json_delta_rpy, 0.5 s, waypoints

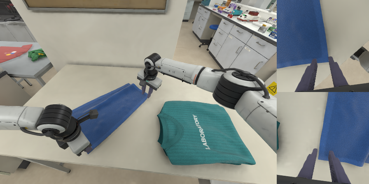R 621 -51 868, 16 5 -99, 61 78 14, 33. L 310 228 868, 7 7 -100, -68 -73 -9, 33. Base. Head 0 46. Camera 151 0 1371, 70 0 -72, 0 -100 0

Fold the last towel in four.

{"right": {"position": {"x": 12.3, "y": -10.1, "z": -4.1}, "rotation": {"roll": -0.3, "pitch": -0.3, "yaw": 0.1}}, "left": {"position": {"x": -6.6, "y": -7.8, "z": -3.2}, "rotation": {"roll": -0.6, "pitch": 0.9, "yaw": 2.9}}}
